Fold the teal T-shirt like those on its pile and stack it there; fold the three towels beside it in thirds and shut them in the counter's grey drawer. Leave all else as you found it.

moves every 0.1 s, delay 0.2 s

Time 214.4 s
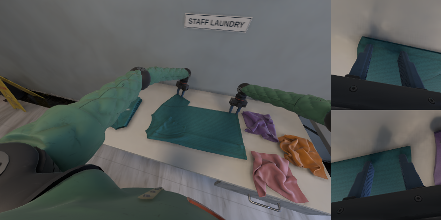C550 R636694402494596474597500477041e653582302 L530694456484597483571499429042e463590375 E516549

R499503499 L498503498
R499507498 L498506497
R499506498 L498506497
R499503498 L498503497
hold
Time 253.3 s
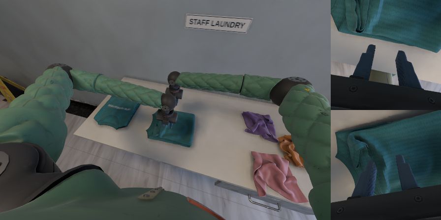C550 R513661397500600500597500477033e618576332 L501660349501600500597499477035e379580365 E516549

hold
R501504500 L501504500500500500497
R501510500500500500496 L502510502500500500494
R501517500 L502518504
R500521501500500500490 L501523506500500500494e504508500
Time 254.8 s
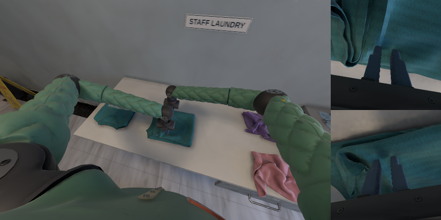C550 R508689400500600500597500476016e607592333 L497689355500600499597500477016e379592361 E516549

R468501507e464509509 L468501506e474491486
R469500507e464508508 L468500506e475491486
R469499506e462508507 L468500506e475491486
R468499506e462508506 L469500506e476491485
R467499506e460507506 L467500506e476490484
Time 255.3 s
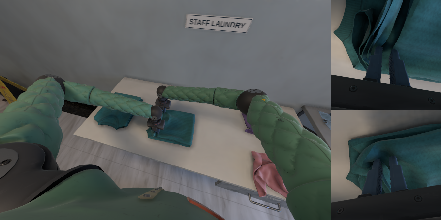C550 R492692404500600500597500476013e592595337 L481692359500600500597500477013e366587354 E516549

R467499506e459507505 L467499506e477490484
R470495506e462505504 L469495507
R472490506e464502504 L472490506
R478481505 L479482505
R486472503500500500504 L486473503500500500504
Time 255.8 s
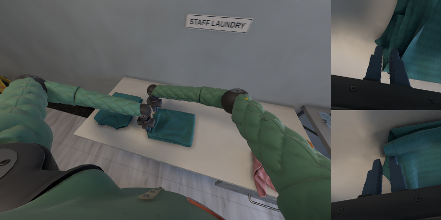C550 R476692408500600500597500476013e576596340 L465692362500600500597500477013e353582345 E516549

R495466500 L495467501
R503465498500500500508 L502466498500500500508
R511467495e509485503 L511468496
R516471493500500501503e515485502 L517470495500500501503
R522475492 L523475492
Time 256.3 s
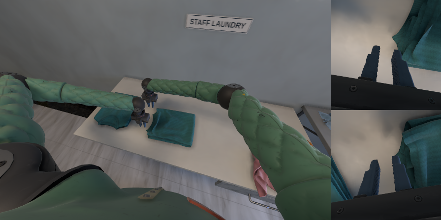C550 R470679410500600500597500476021e574590343 L459679364501600500597499477021e346575340 E516549

R526479490500500500500 L526479491e516498517
R529482489 L529483490500500500500e520500519
R529485488500500500504 L530486490500500500504e523502520
R531489488 L532488489e525504521
R531491488 L532490489
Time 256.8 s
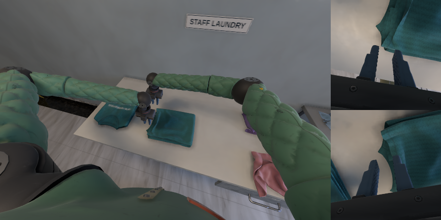C550 R480667406500600501597500476024e587583342 L470667361500600500597500477024e352573346 E516549

R529493489 L529493490
R527494490 L527495491
R520496492 L520496493
R515496494500500500503 L515497494500500500503
R508497496 L509497496
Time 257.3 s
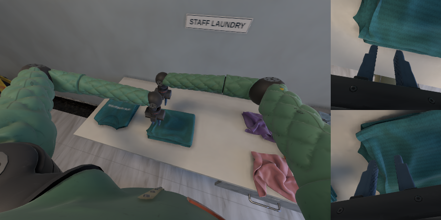C550 R495664401500600501597501476028e602580338 L484664357500600500597500477028e363576356 E516549

hold
hold
hold
R501499498
L501499498
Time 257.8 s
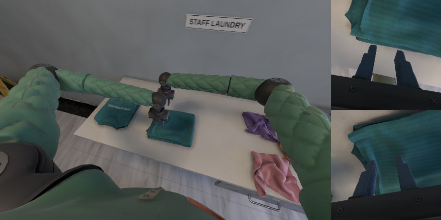C550 R499663399500600501597501476031e606580337 L488663355500600499597500477031e367577358 E516549

hold
hold
hold
R508498498 L508499497
R517498496e508499497 L517499494e517503511
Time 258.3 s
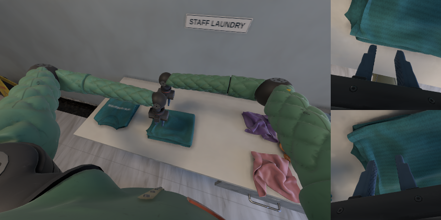C550 R499663399500600500597501476031e606580337 L488663355500600499597500477031e367577358 E516549

R530499495e517498493 L528499491e527505517
R538500494500500500504e523499490 L535500489501500500504e534508518
R545502493e529502486 L542502486e541513519
R548503492500500500506e531502484 L545503485500501500506e546514519
R548505491e530503482 L545505485e547515518
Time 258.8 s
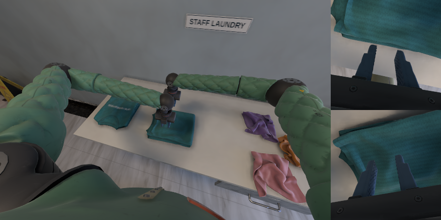C550 R511663397500600500597500476032e615578333 L500664352500600500597500477035e377579364 E516549

R548507492499501499503e530504481 L546508485500500500504e549516516
R547510491e528506481 L545511485e550519512
R548514491500500500505e527507480 L545514485500501499504e550521509
R545519491500500500500e525509480 L543519487e547520506
R542524492e519513482 L540524488
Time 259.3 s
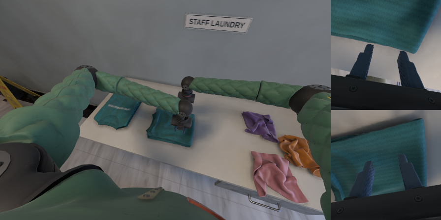C550 R535668394500600500597500476045e632578323 L522668345499600500597500476045e401586372 E516549

R531529493e511516487 L529529490501500500500
R521532494e503519492 L519532492
R509528495e497517497 L509528496
R503520498 L503521498
R500511499 L501511499
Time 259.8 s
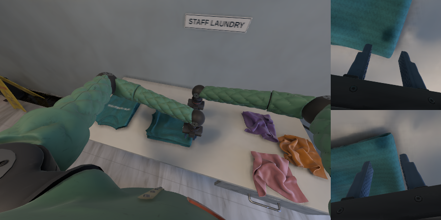C550 R551682391500600500597500476045e641583314 L537682340499600500597500475045e419597374 E516549

hold
hold
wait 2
L499499499
R499498500 L498499500
hold
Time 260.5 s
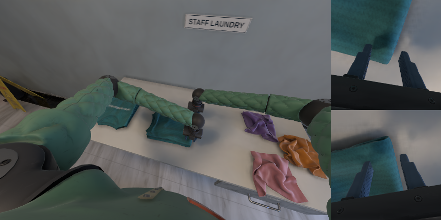C550 R552687391500600500597500476045e641586314 L539687340500600500597500475045e421600373 E516549

hold
hold
R499499499
R499501499 L500501499
R498503499 L500503499
R498504499 L499504498
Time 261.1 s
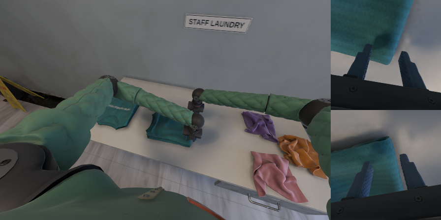C550 R552687391500600500597500476045e641586314 L538687341500600500597500475045e421600373 E516549

R498505499 L499504498
R498505499 L500504499
R498505499 L500504499
R499504499 L500504499
R500505499 L499505499
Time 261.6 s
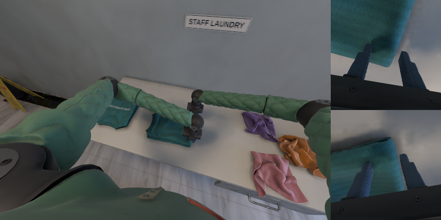C550 R551689391500600500597500476045e640588314 L538689340500600500597500475045e421602372 E516549

R500505499 L500505499
R500505499 L500505499
R500504499 L500505499
R500504499 L499505499
R499504499 L499505499
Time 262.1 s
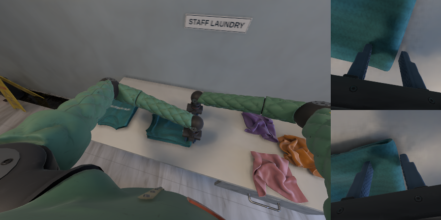C550 R551692391500600500597500476045e639590314 L538692340500600500597500475045e422603372 E516549

R499504499 L499504499
R500503499 L500503499
R500503499 L500502499
L500501499
R500498499 L500499499
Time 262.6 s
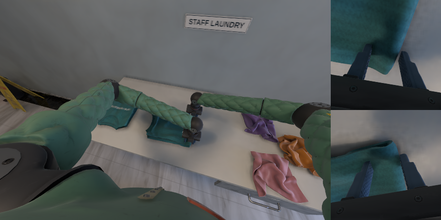C550 R550695391500600500597500476045e639591314 L538695340500600500597500475045e422605371 E516549

R500498499
hold
L499499500
hold
hold
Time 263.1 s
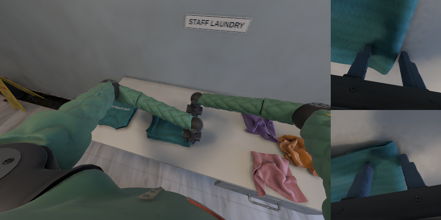C550 R551695391500600500597500476045e639592314 L538695340500600500597500475045e422605371 E516549

hold
R499499499500500500495 L499499499500500500495
R498499499500500500490 L498499499500500500490
hold
R498499500500500500491 L498499500500500500492
R498500500 L498499500
R498500499500500500496 L498499500500500500495
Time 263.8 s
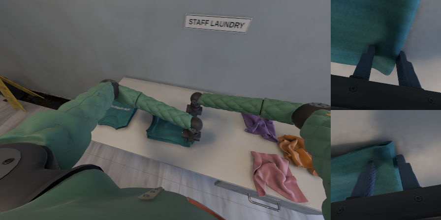C550 R550695391500600500597500476035e638592314 L538695340500600500597500475035e421605371 E516549

R498499499 L498499499
R498499500500500499493 L498499499500500500494
R497499500 L498500499
R497499499500500500494 L498500499500500499493
L498500500
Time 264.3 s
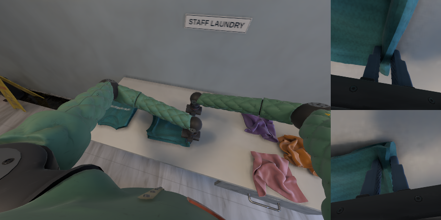C550 R549695391500600500597500476016e638592315 L537695341500600500597500475017e420605371 E516549

R498500500500500500495 L498499500500500500495
R497500500 L498500499
L498500499
R498500499
R498500499500500500495
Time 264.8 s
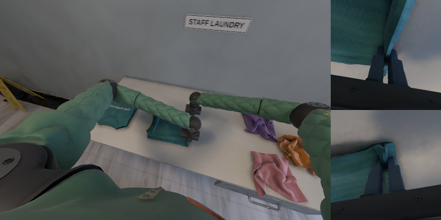C550 R549695392500600500597500475009e637592315 L536695341500600500597500475008e419605371 E516549

R499500499500500500495
hold
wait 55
R496495500 L496495499
R492489501 L492489500
R487481502 L487482502
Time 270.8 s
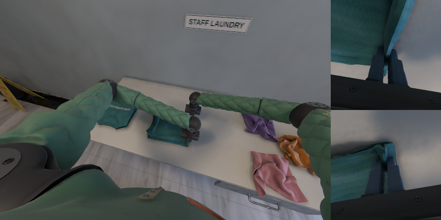C550 R548695392500600499597500475007e637592315 L536695341500600500597500475008e419605371 E516549

R484476503 L484477503
R481471503e489490512 L482471503e482481503
R478466503e487487514 L479467504e479477503
R475461504e486486515 L477462505e475475502
R475460505e485486515 L475460504e472477500
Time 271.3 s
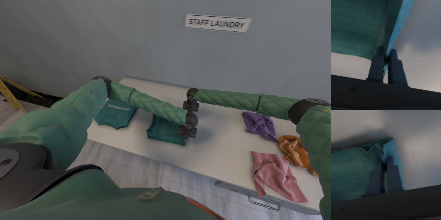C550 R542686393500600499597499475007e635588318 L530686342500600500597500475008e412599371 E516549

R475460505e484486515 L475459505e473474500
R475459505e483485515 L475460505
R474459505e482486515 L475459506
R475459506e481486515 L475460505
R474460505e480485515 L475461505
